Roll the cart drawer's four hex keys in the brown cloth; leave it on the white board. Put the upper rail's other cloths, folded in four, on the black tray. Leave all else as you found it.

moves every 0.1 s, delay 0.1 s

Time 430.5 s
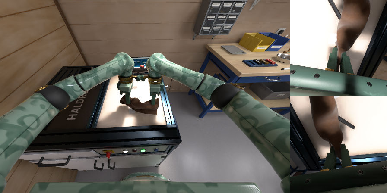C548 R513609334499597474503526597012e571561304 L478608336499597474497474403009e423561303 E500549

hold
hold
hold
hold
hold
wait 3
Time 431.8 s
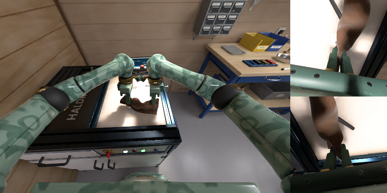C548 R513609335499598478503522597012e571562304 L478609336499598478497478403009e422563303 E500549

R500504503507500500500e503509496 L500504504507500500500
R500505503506500500500 L500504503506500500500
R500505503506500500500 L500504503506500500500
R501505504506500500500 L500505503506500499500
R501505504507500500500 L500505504507500499500
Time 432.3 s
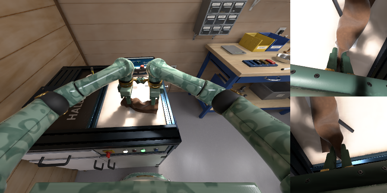C548 R513613337500600491503509600012e573566302 L478612339500600491497491400009e421566301 E500549

R500506503508500500500 L500506504507500500500
R500506504508500500500 L500506504508500500500
R500506504507500500500 L501506503508500500500
R500505504507500500500 L500506503507500500500
R500505504507500499500 L500505504507500500500
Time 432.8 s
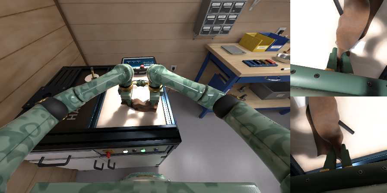C548 R513616340500600505503495600012e575570300 L478616341500600505496505400009e419571298 E500549

R500503502505500500500 L500502502505500500500
R500500500502500500500 L500500500
hold
hold
hold
R500500500500500500496 L500499501500500500506
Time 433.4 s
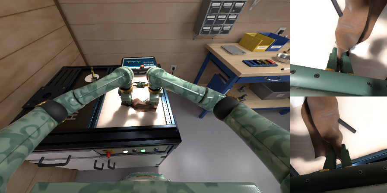C548 R513617341500599511503489599012e576571299 L478617342500599511497511401009e418573297 E500549

R500500501500500500510 L500499502500500500521
R500499501 L500500502
R500499501500500500511 L500500502500500500515
R500499501 L500499502
R500499501500500500511 L500499503500500500515
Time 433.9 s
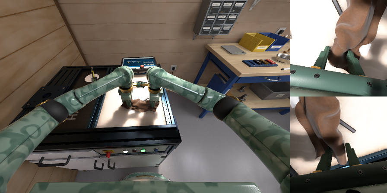C548 R513617341500599510503490599034e575571299 L478617343500599511497511401045e419573297 E500549

R500499501 L500499503
R500498501 L500498502
R500493500499500500500 L500493501499500500500
R501487499498500500504 L499487499498500500503
R501484498497500500500 L498484499497500500500
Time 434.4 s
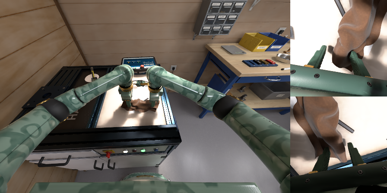C548 R513616342500600510503490599045e575570300 L478616345500600510497510401060e419572298 E500549

R501484498497500500500 L498484499497500500500e501492504
R501485498497500500500 L498485499497499500500
R501485497497500500504 L499485498497500500500
R501486493497500500500 L496486495497500500500
R502487488498500500500 L494488491498500500496
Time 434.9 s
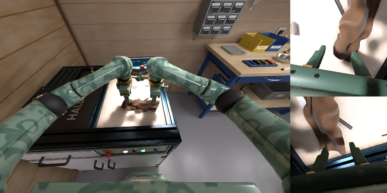C548 R514608341500600504503496600053e575564302 L477607344500600504497504400063e419566300 E500549

R502489486498500500500 L493488489499500500500
R502489486498500500504 L493488488498500500497
R502488486498500500500e506494501 L493489489
R502489487498500500500 L494490490498500500500
R501494492 L496493494
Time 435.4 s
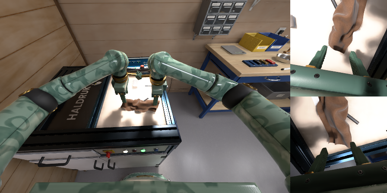C548 R515601334500600501503499600057e579560303 L474601339500600501497501400056e413561300 E500549

R500498497
hold
hold
R499505496500500500493 L499505497501500500495
R498511493501500500486 L497511495501500500489
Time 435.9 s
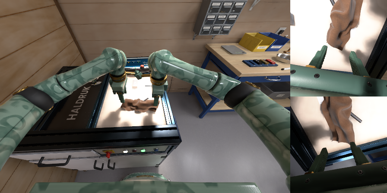C548 R515599332500600500503500600057e580558303 L473599337500600500497500400056e412560300 E500549

R498514492 L496514495501500500500
R498513492501500500493 L496514495501500500495
R497513492502500500500 L496513494501500500500
R497514492502500500493 L496513494501500500494
R497513492 L497513495501500500500
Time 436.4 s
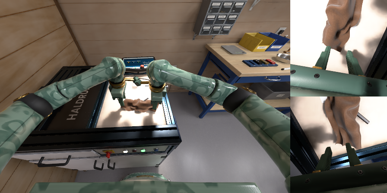C548 R513606328500600502503498600036e580563302 L471606335500600502497502400040e409565297 E500549

R498513493 L497513496501500500500
R499512495 L498512497
R500510498 L499510498e501510495
R500509499501500500500 L500509499
R500509499e499510495 L500508500
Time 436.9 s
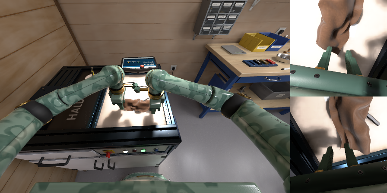C548 R513614326500600503503497600029e580568300 L469614333500600503497503400034e408571294 E500549

R500509500e499510496 L500508500
R500509500e499508497 L500508499
R500509500 L500509499
R500508500 L500508500
R500505499 L500505499
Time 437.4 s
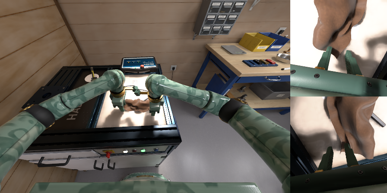C548 R513618326500600504503496600029e580573298 L469618333500600503497503400034e409574292 E500549

hold
hold
hold
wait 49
R500499501500500500495 L500500501500500500494
R500499502500500500490 L501500503500500500488
